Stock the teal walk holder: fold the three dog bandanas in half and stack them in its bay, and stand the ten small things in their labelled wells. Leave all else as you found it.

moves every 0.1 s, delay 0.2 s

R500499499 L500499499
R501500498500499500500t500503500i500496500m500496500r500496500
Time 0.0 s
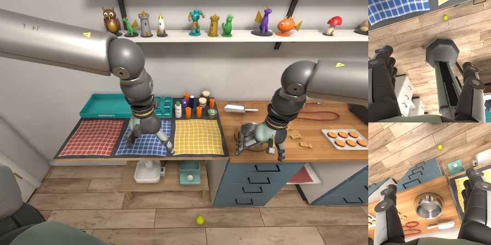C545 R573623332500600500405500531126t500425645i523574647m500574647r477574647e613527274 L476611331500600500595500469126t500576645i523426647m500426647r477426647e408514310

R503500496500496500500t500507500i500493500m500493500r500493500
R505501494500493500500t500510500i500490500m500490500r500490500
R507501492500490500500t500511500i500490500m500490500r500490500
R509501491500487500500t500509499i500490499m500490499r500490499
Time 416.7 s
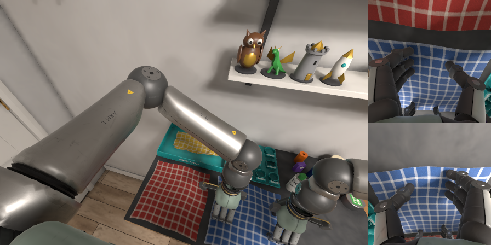C545 R583660284500600499469499405059t500461645i523538646m500538647r477538647e637551253 L540660300500600498531502595060t500540645i523462647m500462647r477463647e481554328

R498503498 L499504499
R498503499499500501500 L499504499
R499503499
hold
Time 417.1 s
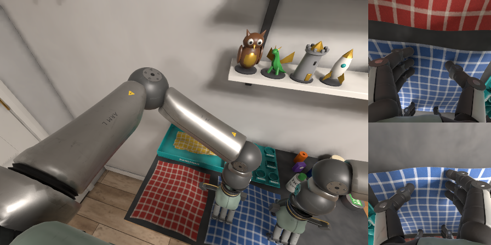C545 R583661285500600500469500405059t500461645i523538646m500538647r477538647e637552253 L540661300500600499531501595060t500540645i523462647m500462647r477463647e482554328

hold
Rt500502500i500498500m500498500r500498500 Lt500498500i500502500m500502500r500502500
R498503499499500500500t500506500i500495500m500494500r500494500 Lt500495500i500506500m500506500r500506500
Rt500505500i500491500m500491500r500491500 L499503499t500491500i500509500m500509500r500509500
Ri500490500m500495500r500495500 Lt500497500i500502500m500501500r500502500
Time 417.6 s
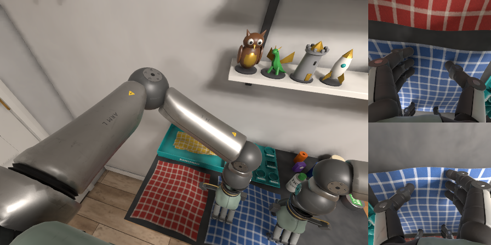C545 R584661285500600500469499405059t500461645i523538646m500537647r477537647e638552253 L540661300500600499531501595059t500539645i523462646m500462647r477463647e482554328

R499502499t500501500i500495500m500495500r500495500 Lt500489498i500505499m500503499r500504499
Ri500495500m500495500r500495500 Lt500482497i500508499m500506499r500507499
Ri500495500m500495500 Lt500481497i500509499m500508499r500509499
Rm500495500 Lt500483497i500510499m500507499r500508499
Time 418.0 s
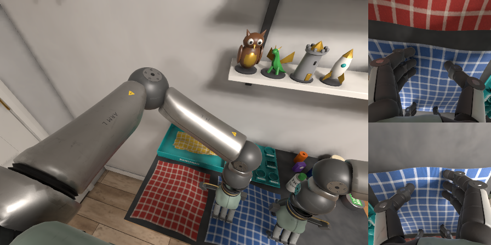C545 R583661285500600499469499405054t500461645i523533647m500533647r477531647e637552253 L540661300500600499531501595052t500537644i523465646m500467646r477466646e482554328

R499503499t500505500i500497500m500498500 Lt500487497i500511499m500507499r500508499
R499503499t500513498i500494499m500496499r500496499 Lt500490498i500512499m500507499r500509499
Rt500519496i500491498m500493498r500493498 Lt500496500m500505500
Rt500519496i500490498m500493498r500492498 Lt500500501i500510499r500503500
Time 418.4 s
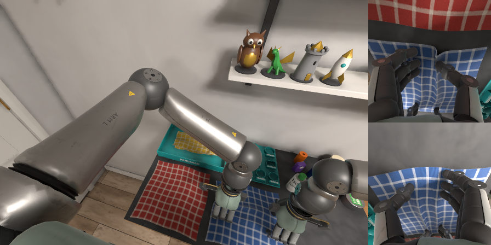C545 R583661285500600499469499405050t500461645i523532647m500529647r477527647e637552253 L540661300499600498531502595027t500520642i523469646m500475645r477473646e482555328

Rt500516497i500489499m500493499r500493499 Lt500503502i500509500m500501501
Rt500511498i500488499m500493499r500493499 Lt500504502i500508500m500500501r500500501
Rt500504500i500490499m500495500r500496500 Lt500504502i500507500m500499501r500499501
Rt500499502i500491500 Lt500504502
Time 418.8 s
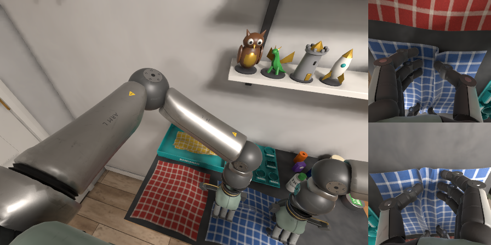C545 R583662284500600498469498405024t500479642i523528646m500521645r477519645e637552254 L540661300499600497531503595020t500517642i523472646m500479646r477479645e482555328

Rt500496502m500499501r500499501
Rt500496502i500493500m500500501r500500501 Lt500504501
Rt500496502
Rm500501501
Rt500496502i500494500 Li500506500
R500502502r500500501
R500501502t500496501 L499502502
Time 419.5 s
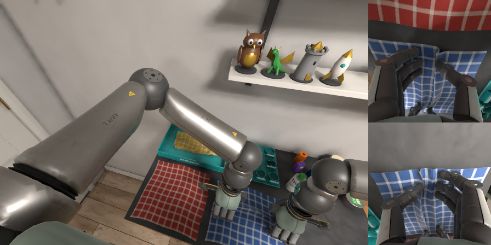C545 R583661284500600498469498405022t500479643i523525647m500519646r477516646e637552254 L540661300499600497531503595024t500520643i523472647m500479646r477479646e482555328

Lt500503501m500499500
L499502501
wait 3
Rt500497501i500495499m500501500r500501500 Lt500503501i500505499m500499500r500498500
Rt500492501i500502500m500508501r500509501 Lt500509502i500499500m500493501r500492501
Rt500485501i500510500m500516500r500518500 L499501502500500500500t500516502i500492500m500486501r500486501
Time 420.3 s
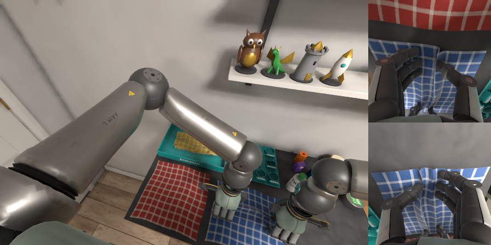C545 R583661284500600498469498405024t500477644i523525647m500519646r477517647e637552254 L540661300499600497531503595026t500521644i523472647m500478646r477479646e482554328

Rt500483501i500513500m500518500r500520500 Lt500519501i500490500m500485500r500485500
Rt500483501i500514500m500515500r500519500 Lt500520501i500490500r500489500
R499501500t500484500i500512499r500511499 L499502500t500520501
Rt500485501i500509500m500503500r500504500 Lt500518500i500498500
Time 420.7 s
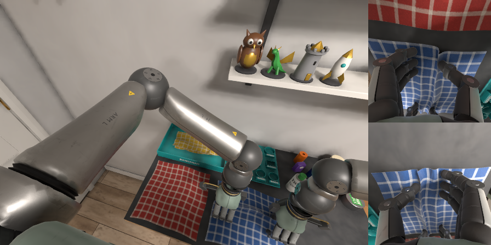C545 R583661284500600498469498405042t500471644i523531647m500531647r477530647e637552253 L540661300499600497531503595042t500527644i523466647m500467647r477467647e482554328

Rt500487501 Lt500516500
Rt500489500i500499500r500499500 Lt500514500
Rt500491500i500497500 Lt500511500
Rt500501500i500498500m500498500r500498500
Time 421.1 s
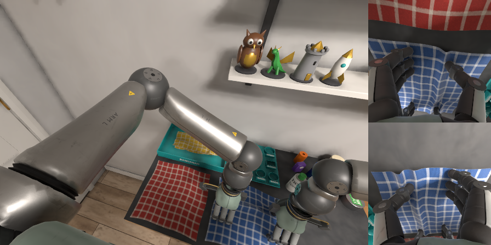C545 R583661284500600499469499405061t500459645i523542647m500538647r477540647e637552253 L540661300499600498531502595061t500540644i523461647m500462647r477462647e482554328

Rt500512500i500496500m500495500r500496500 Lt500499501i500502500m500502500r500502500
R499502500t500519498i500493499m500492499r500493499 Lt500490500i500505499m500504499r500505499
R499502499t500520497i500492499m500491499r500492499 Lt500483499i500508499m500508499r500508499
Rt500515498 L498502499t500482498i500508499m500508499r500508499
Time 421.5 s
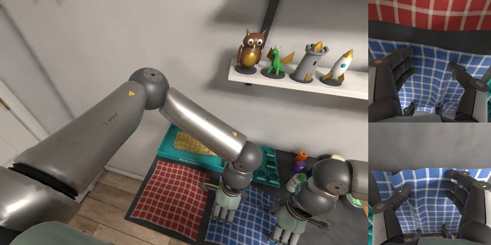C545 R583661285500600499469499405063t500456645i523541647m500538647r477538647e637552253 L540661300499600498531502595066t500545644i523461647m500462646r477462647e482554328

Rt500509499i500496500m500494500r500495500 Lt500487499m500505500r500505500
Rt500503500i500496500m500494500 Lm500503500r500503500
Rt500501501 L498502497t500495500i500503500m500502500r500502500
Rt500500501 Lt500497500i500502500
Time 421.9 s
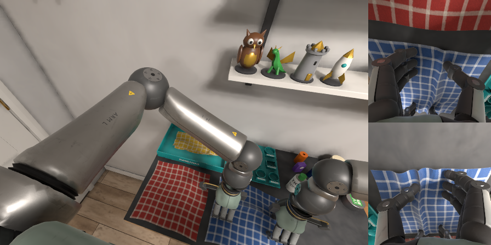C545 R583661284499600499469499405043t500472643i523535646m500532646r477531646e637552253 L540661300499600498530502595049t500536644i523469646m500469646r477469646e482554327

Rt500499501 Lt500498501m500501501
hold
Ri500499501 Lt500499501i500500501
Rt500498501 Lt500503501i500494501m500495501r500494501
R499501499499500500500 Lt500507501i500491501m500491500r500491501
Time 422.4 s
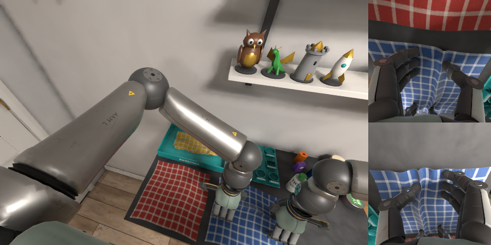C545 R583661284499600499469499405038t500473644i523532646m500529646r477528646e637552253 L540661300499600499530502595044t500533644i523472646m500471646r477472646e482554328

Lt500509501i500491500m500491500r500490501
Lt500510501i500493500m500492500r500494500
Lt500510501m500496500
Lt500511501i500498500
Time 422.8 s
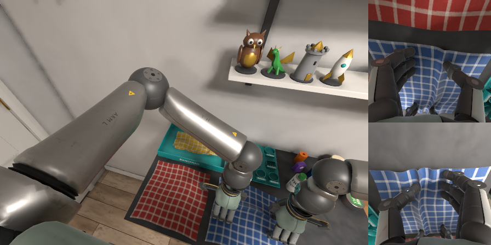C545 R583661284499600499469498405037t500472644i523531647m500527646r477528646e637552253 L540661300499600498531502595054t500535645i523464647m500464647r477463647e482554328

Lt500511500
Lt500511500
L499502501t500512500
hold
L499501501t500510501
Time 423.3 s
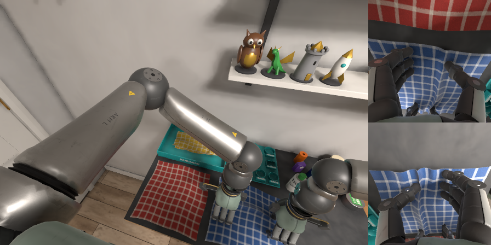C545 R583661285500600499469499405037t500472644i523531647m500527646r477528646e637552254 L540661300499600498531502595060t500539644i523461647m500461647r477462647e482554328

L499501501499500500500
R500501499
Lt500506501
Lt500505501
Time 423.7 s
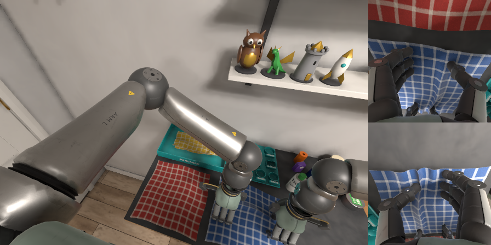C545 R583661284499600499469498405037t500472644i523531647m500527646r477528646e637552253 L540661300499600498531502595065t500544645i523461647m500461647r477462647e482554328

Lt500504501
Lt500503500
Lt500503500
Rt500498501i500501500m500501501r500500501 Lt500502500
Rt500494501i500504500m500505501r500504501
Rt500488501i500508500m500511501r500510501 L499502500t500502500
Rt500485501i500509500m500513500r500512500
Rt500484501i500508500m500512500 Lt500501500
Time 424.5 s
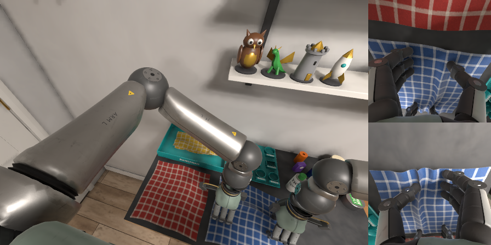C545 R583661284499600499470498405038t500472644i523532647m500528647r477529647e637552253 L540661300499600498531502595064t500543645i523461647m500461647r477462647e482554328

Rt500485501i500504500m500509499
R499501501t500485501m500503500
Rt500486500 Lt500500501
Rt500487500m500499500
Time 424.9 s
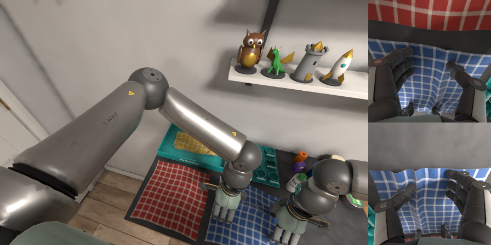C545 R583661284499600499470498405061t500463644i523540647m500542647r477540647e638552253 L540661300499600498531502595064t500542645i523461647m500461647r477462647e482554328

hold
Lt500500501
hold
R500500500t500506500i500497500m500497500r500497500 Lt500499500
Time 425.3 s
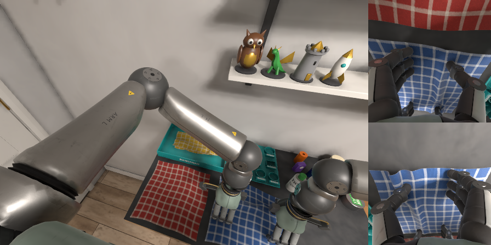C545 R583661284499600499469499405069t500455644i523541647m500542647r477541647e637552253 L540661300499600498531502595063t500542645i523461647m500461647r477462647e482554328

Rt500514499i500493499m500494499r500493499
Rt500520498i500491499m500491499r500491499
R499501499i500492499r500492499
Rt500510499i500494500m500494500r500494500
Rt500505500i500496500m500496500r500496500
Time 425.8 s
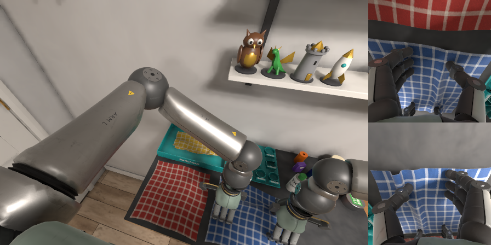C545 R583661284499600499469499405057t500461644i523535646m500536646r477535646e637552253 L540661300500600498531502595062t500541645i523461647m500461647r477462647e482554328

Ri500496500m500496500r500497500
Rt500501501 Lt500499500
Rt500500501i500499501r500499501
hold
Rm500500501
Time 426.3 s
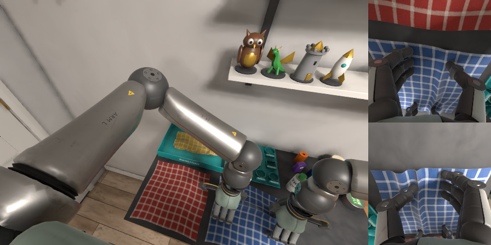C545 R583661284500600499469499405043t500469644i523528646m500529646r477529646e637552253 L540661300500600498531502595062t500541645i523461647m500461647r477462647e482554328

Rr500499500
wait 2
Rt500489501
Rt500484501 Lt500498500
Rt500484501
R499501500t500485501
Ri500499500
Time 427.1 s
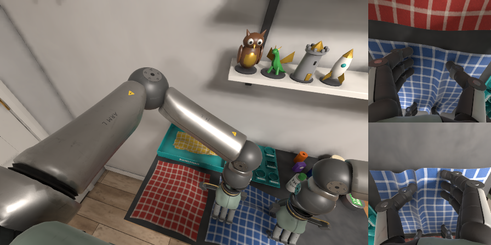C545 R583661284499600498470498405047t500464644i523528647m500529647r477528646e637552253 L540661300500600498531502595062t500541645i523461647m500461647r477462647e482554328

hold
hold
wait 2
R500500501 L498500498t500497500
R500498501 L498499498
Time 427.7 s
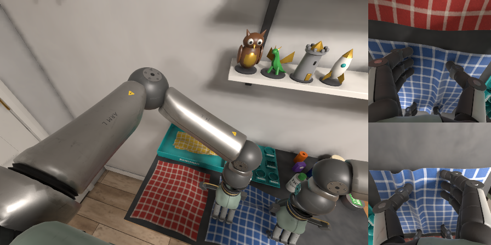C545 R583661284500600499469499405053t500458645i523527647m500529647r477528646e637552253 L540661300500600498530502595062t500541645i523461647m500461647r477462647e482554328

R499495500 L499495499
R498492499 L499492499
R498491499 L498491499t500501500
R499492499 L498493499
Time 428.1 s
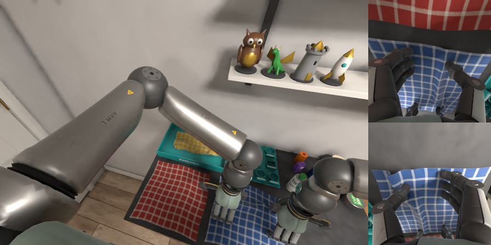C545 R583660284499600498469498405059t500452645i523527647m500529647r477528646e637551252 L540659299499600497531503595060t500539645i523461647m500461647r477462647e481554327

hold
hold
Rt500501500 Lt500499500
Rt500504500i500497500m500496500r500496500 Lt500496500i500504500m500504500r500504500
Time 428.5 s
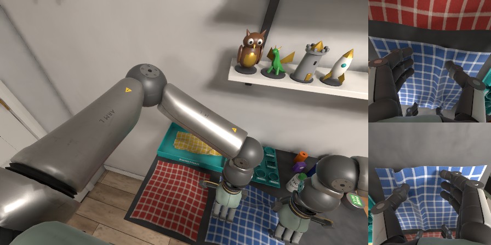C545 R583658284499600498469498405060t500451645i523527647m500529647r477528646e638550252 L540657300499600497531503595061t500540645i523461647m500461647r477462647e481552328

Rt500508500m500495500 Lt500493500i500507500m500507500r500507500
Rt500511500i500497500 Lt500490500i500510500m500510500r500510500
Rt500511500 Lt500488500i500512500m500512500r500512500
Rt500511499 Lt500497500i500502500m500502500r500502500
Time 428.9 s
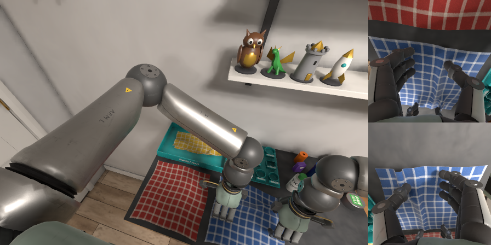C545 R583658284499600498469498405052t500456645i523525647m500526647r477525646e638550252 L539657299499600497531503595053t500536645i523465647m500465647r477466647e481552328

R499499500t500512499 Lt500491498i500504499m500504499r500504499
Rt500502500m500499500 Lt500498500i500502500m500502500r500502500
Rt500504499i500497499m500497499r500497499 Lt500498500i500502500m500502500r500502500
Rt500501500i500499500m500499500r500499500 Lt500493498i500504499m500504499r500504499
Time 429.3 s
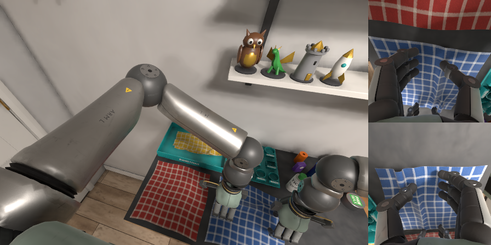C545 R583658284499600498469498405039t500468645i523524647m500524647r477524646e637550252 L540657299499600497531503595038t500528644i523472646m500472646r477473646e481552328

Rt500505500i500501500m500501500 Lt500499500i500501500m500501500r500501500
R499499499i500501500m500501500 Lt500498500i500501500m500501500r500501500
Rt500504500i500501500m500501500r500501500 Lt500494499i500504500m500504500r500504500
Rt500503500i500498500m500498500r500498500 Lt500500501i500501500m500501500r500501500
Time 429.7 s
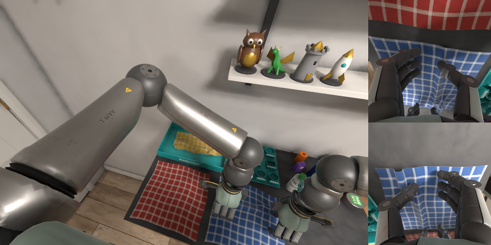C545 R583658284499600498469498405035t500470645i523523646m500523646r477523646e637550252 L540657299499600497531503595031t500524644i523475646m500475646r477475646e481552328

Rt500509498i500495499m500495499r500495499 Lt500502501
Rt500501500i500500501m500499500r500500501
R499499500i500502500m500502500r500502500 L499499500
Rt500498501
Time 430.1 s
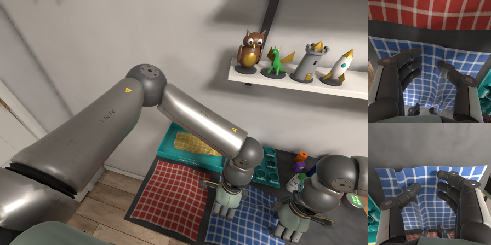C545 R583658284499600498469498405027t500476644i523521646m500521646r477521646e638550252 L540657299499600497531503595030t500524645i523476646m500476646r477477646e481552328

R499499501r500502500 L499498500
R499499501
R499499501 L499499500
L499499500501500500500
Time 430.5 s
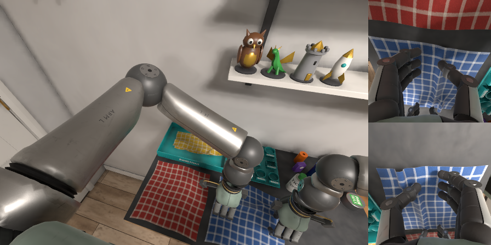C545 R583657285499600498469498405031t500475645i523524646m500524646r477524646e637550252 L540657300499600497531503595031t500525645i523476646m500476646r477476646e481552328

R499499500 L499499500
R499499500
R499499501 L499499500
hold
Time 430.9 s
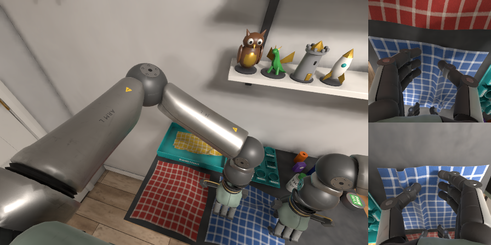C545 R584657285499600498469498405032t500474645i523524646m500524646r477524647e637549252 L540657300499600498531502595031t500525645i523476646m500476646r477476646e481552328

hold
R499499499
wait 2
L499500499
R499501499 L499501500
R499502499 L499502500500500499500
R499503499 L499504500
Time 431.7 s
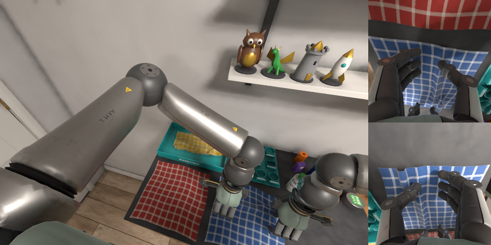C545 R584657285499600498469498405032t500474645i523524646m500524646r477524647e637549252 L540657300499600498531502595031t500525645i523476646m500476646r477476646e481552328

R498504500 L499504500
R498504500 L499504500
R499502499 L499503500
R499501499
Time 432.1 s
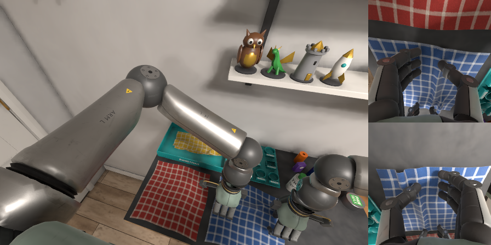C545 R584659285499600498469498405032t500474645i523524646m500524646r477524647e637551253 L540659300500600498531502595031t500525645i523476646m500476646r477476646e481553328

L499500499
hold
hold
hold
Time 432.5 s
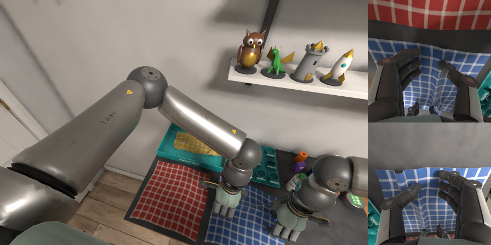C545 R584660285499600498469498405032t500474645i523524646m500524646r477524647e637551253 L540660301500600498531502595031t500525645i523476646m500476646r477476646e481554328

R499500499 L498500499
R499501499 L498501499
R499501499 L499502499
R499501499 L499502500
R499502499 L499502500
L499502499t500501500
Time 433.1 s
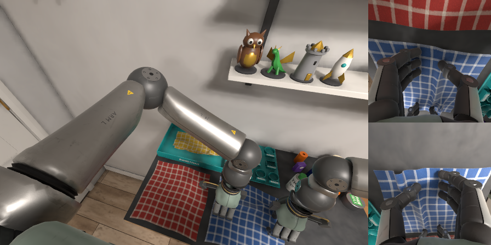C545 R584661285499600498469498405032t500474645i523524646m500524646r477524647e637552253 L540660300500600498531502595031t500525645i523476646m500476646r477476646e481554328

R499501499
L499502499t500502500
Rt500499500
Lt500502501
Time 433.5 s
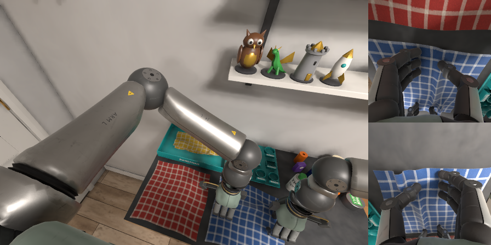C545 R584661285500600499469498405031t500475645i523524646m500524646r477524647e637552253 L540661301500600498531502595031t500524644i523476646m500476646r477476646e481554328

Rt500501500i500499500m500499500r500498500 Lt500500501i500501500m500501500r500501500
Rt500504500i500496500m500496500r500495500 Lt500497501i500504500m500504500r500504500
R499501499 L498502499500500500500
Ri500496500m500496500r500495500 Lt500496500i500504500m500504500r500504500
Rt500504500i500496500m500496500 L498501498t500496500i500504500m500504500r500504500
Rt500504500 Lt500497499i500501500m500501500r500501500
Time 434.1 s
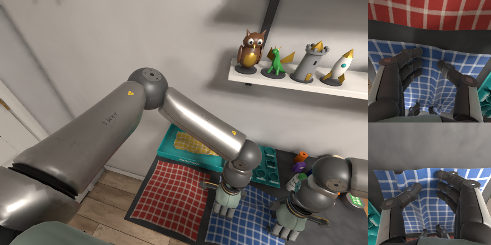C545 R584661286500600499469499405027t500476645i523521646m500521646r477520647e637552253 L540661301500600499530501595026t500523645i523479646m500479646r477480646e481554328

Rt500503500i500499500m500499500 Lt500490497i500504499m500504499r500504499
Rt500509497i500497499m500497499r500495499 L498502497t500484495i500507498m500506498r500506498
Rt500515495i500494498m500494498r500492498 Lt500484495m500507498r500507498
Rt500517494i500493498m500493498r500492497 Li500507499m500506499r500506499
